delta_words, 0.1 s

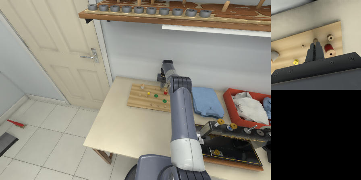R 234 710 680, 1 100 -1, 99 -1 -17, 5. Base. Camera 766, 0 75 67, 100 0 0

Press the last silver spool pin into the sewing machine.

R up 17 close 5
